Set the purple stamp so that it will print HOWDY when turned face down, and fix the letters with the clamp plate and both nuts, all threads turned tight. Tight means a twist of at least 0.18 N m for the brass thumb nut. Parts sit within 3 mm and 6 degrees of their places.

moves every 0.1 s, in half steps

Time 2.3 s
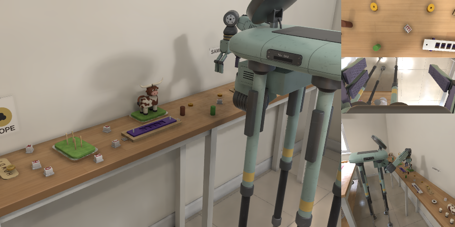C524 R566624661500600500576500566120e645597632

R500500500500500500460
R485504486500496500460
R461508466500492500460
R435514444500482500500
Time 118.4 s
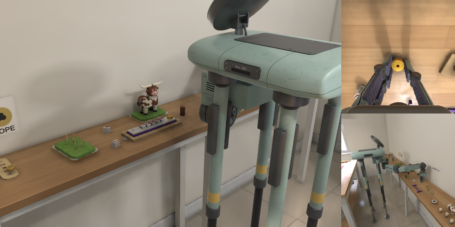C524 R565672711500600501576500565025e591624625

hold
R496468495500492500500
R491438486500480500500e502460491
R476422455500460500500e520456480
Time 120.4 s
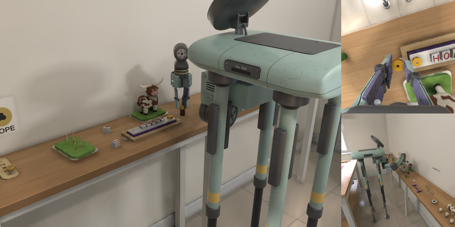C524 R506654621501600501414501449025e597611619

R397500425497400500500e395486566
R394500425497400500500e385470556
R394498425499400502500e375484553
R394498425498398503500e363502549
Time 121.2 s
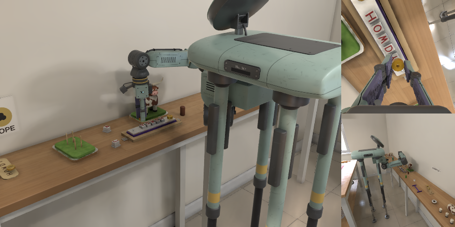C524 R464655590502600500529500404025e542608637

R451510468499472502500e437508500
R476506485499488502500e471502498
Re493500500
hold
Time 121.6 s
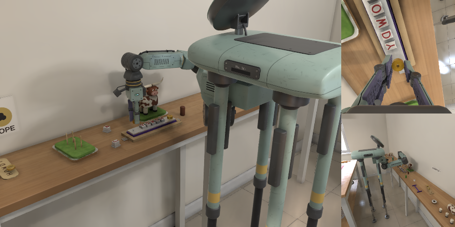C524 R459656587501600500537500407025e533609637

R500500500
R497504500500500500500
R488516496
R480530493502500501500
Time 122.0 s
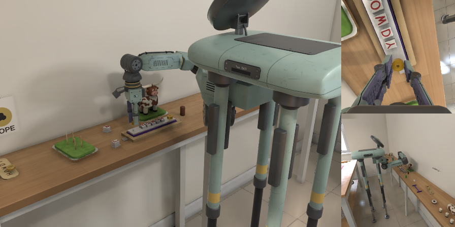C524 R458658587501600500537500407025e532610637

R485528496
R494520498
R500514500
R500512500
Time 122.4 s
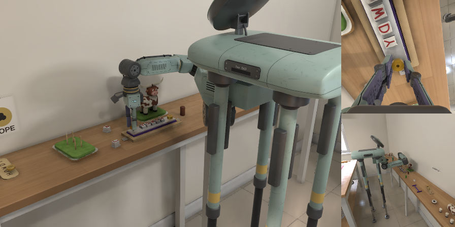C524 R456663587500600501537500407025e530612637

R500508500
R500506500
hold
hold
hold
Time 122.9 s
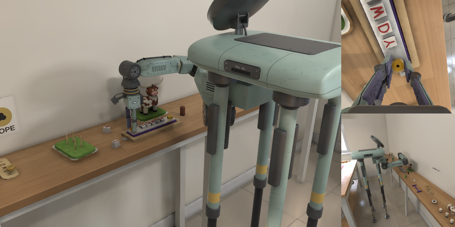C524 R456664587500600501537500407025e530613638

R500504500
R500506500500502500500
R500504500500512500500e506490499
R500502500500530500500
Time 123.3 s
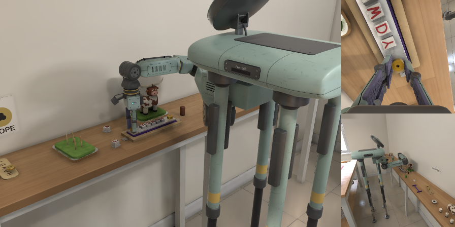C524 R456665586500600500531500405025e530612638

R500502500500562500500
R500502500500592500500e509466492
R500502500500608500500
R499502502500614500500e510458487
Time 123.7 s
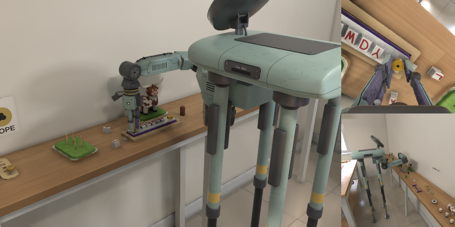C524 R456665586500600500464500407025e532606636

R499502502500616500500e504484495
R499502502500616500500
R499502502500614500500e499506502
R499502502500616500500
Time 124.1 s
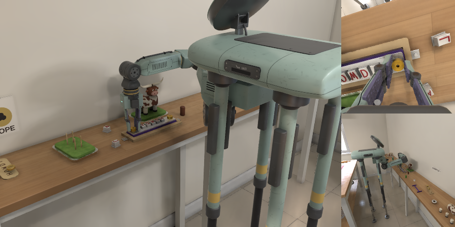C524 R456665586500600500406500466025e532604635

R500502503500614500500e500510503
R500502503500612500500
R500502503498614499500e502504501
R500502503501616498500e500498500
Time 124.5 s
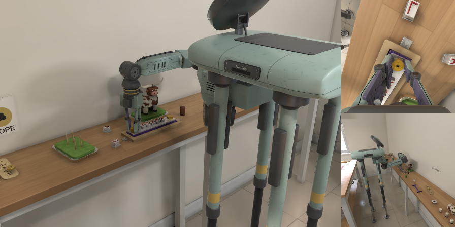C524 R456665587500600499412500548025e533604635

R500502503501614498500e498508503
R500500503500614500500
R502500501500614500500e503498500
R502500501500614500500e500502500
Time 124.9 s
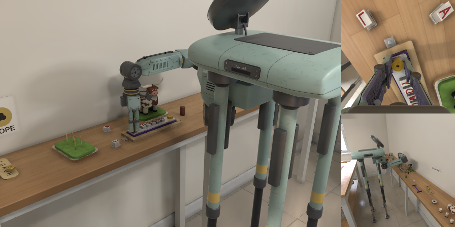C524 R456665587499600500478500598025e533603635

R500500500498616499500e499506502
R500500500498614499500e500502500
R500500500500616500500e500500500
R500500500500614500500e499504502
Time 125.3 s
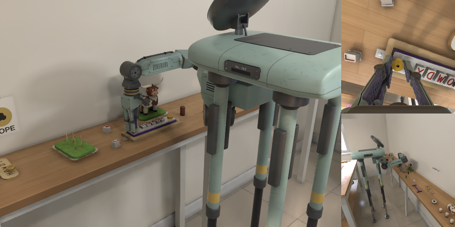C524 R456665587499600500559500581025e533604635

R500500500498614499500
R500500500500614500500e500498500
R500500500500616500500
R500500500500614500500e498510503
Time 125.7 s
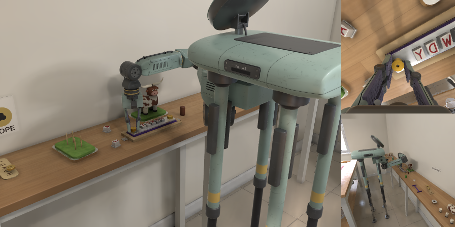C524 R457665587500600500599500510025e533603635

R500500500500602500500
R500500500500584500500
R500500500500548500500
R500500500500518500500
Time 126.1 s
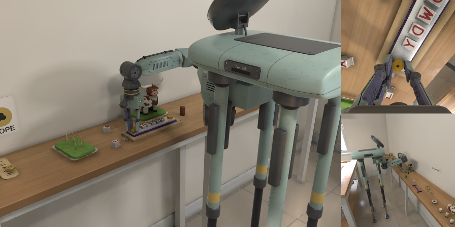C524 R457665587500600500592500461025e533602635

hold
hold
R500500500500486500510
R500500500500468500508
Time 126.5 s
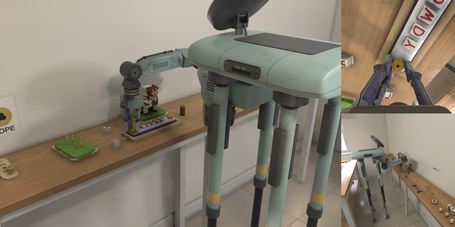C524 R457665587500600500595500467030e533602635

R500500500500438500500
R500500500500410500500e493532510
R500502500500392500500
R500502500500384500500
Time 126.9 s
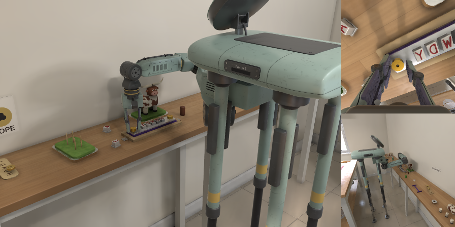C524 R457665587500600500594500534033e532609637

R499500502500380500500e488542509
R497500500500380500500
R498500499502382501500e486538505
R500500500502384501500e493522502
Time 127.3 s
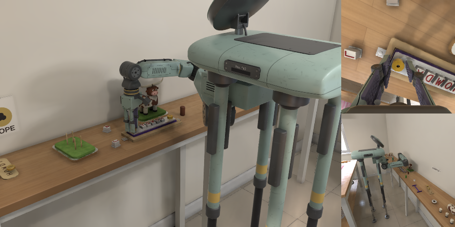C524 R456665587499600500532501595033e529618639

R500500500500380500500e500498500
R500500500500382500500e496504499
R500500500500380500500e498496499
R500502500500380500500e497496498
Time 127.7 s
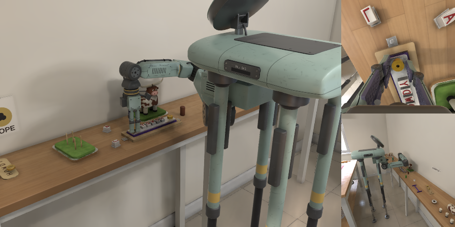C524 R456665587500600499448500585033e529619639

R500500500502380501500e497506500
R500500500500380500500e498496499
R500500500500382500500e500498500
R500500500500380500500e503492500
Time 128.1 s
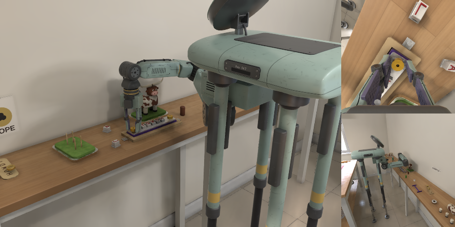C524 R456665587500600500401500514033e529619639

R501500498500380500500e500498500
R500500500500382500500e496512502
R500500500499380502500e503496500
R500500500499382502500e503498500
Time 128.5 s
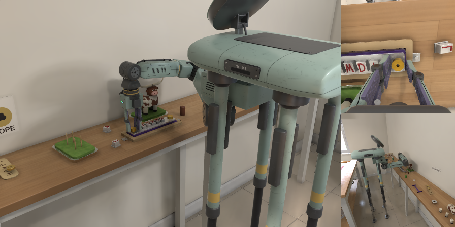C524 R456665587500600500427500432033e529619639

R500500500502384501500e500500500
R500500500500386500500e500498500
R500500500500394500500e502500501
R500500500500418500489
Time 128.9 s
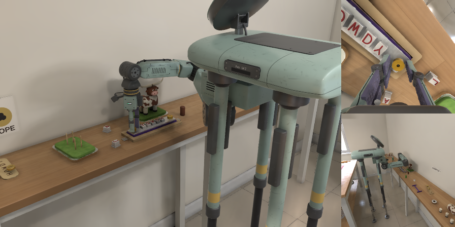C524 R456665587500600500498500400033e529619639

R500500500500466500500
R500500500500514500500
R500500500500560500500e507480498
R499500502500594500500
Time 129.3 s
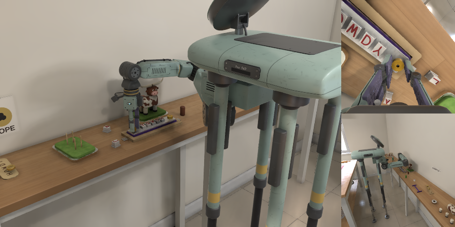C524 R456665587500600500478500402025e529619639

R500500500500612500500e512462494
R500500500500618500495
R500500500501618498500e510452490
R500500500501622498500
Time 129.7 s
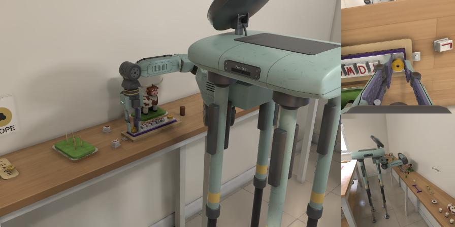C524 R456665587500600500411500454025e531610637

R500500500500620500500e510454487
R500500500500620500500e506474492
R500500500501620498500e502486497
R500500500500620500500e497504500
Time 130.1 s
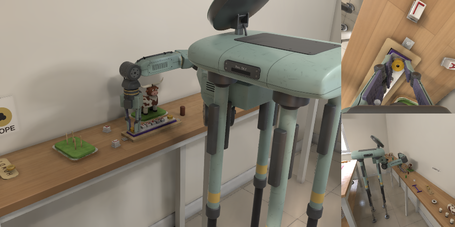C524 R456665587500600500409500540025e533604635

R500500500500622500500e500500500
R500500500498620499500e502502501
R500500500500622500500e500500500
R500500500500620500500e499504502
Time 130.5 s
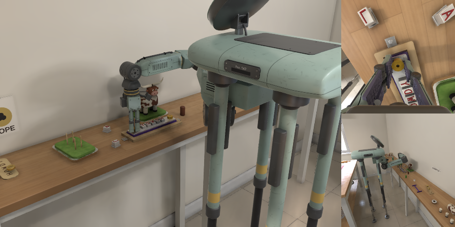C524 R456665587500600500474500597025e533604635

R500500500498622499500e500500500
R500500500500620500500e501490496
R498500499500618500500e500498500
R500500500500620500500e498510503
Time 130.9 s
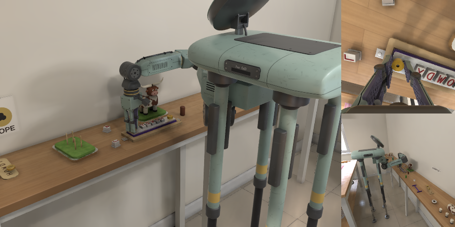C524 R456665587500600500559500581025e533604635

R500500500500622500500e499504502
R500500500500620500500e502492497
R500500500500620500500e501496498
R499500502500618500500
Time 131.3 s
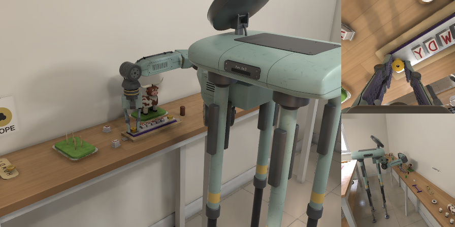C524 R456665587500600500600500505025e533604635

R499500502500602500500e502488497
R499500502500584500500e499504502
R499500502500548500500
R499500502500518500500
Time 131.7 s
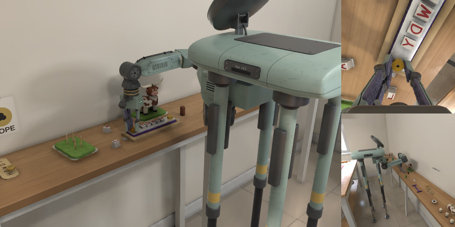C524 R456665587500600500590500456025e533603635

hold
hold
R499500502500486500510
R499500502500468500508
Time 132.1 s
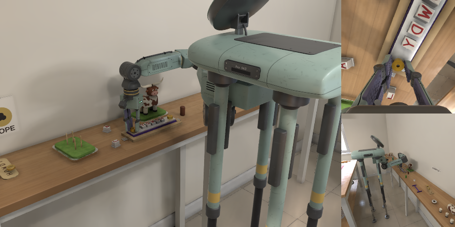C524 R456665587500600500592500461029e533603635

R500500500500436500500
R500500500500406500500
R500500500500390500500
R500500500500382500500e488542509
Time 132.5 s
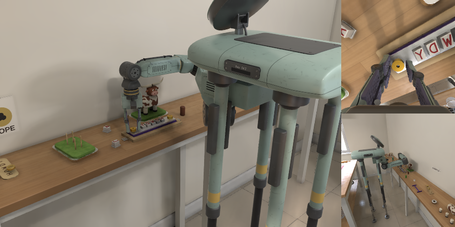C524 R456665587500600500595500530033e531611637

R500500500500382500500
R500500500500384500500e491534506
R500500500500382500500
R500500500500380500500e497504500
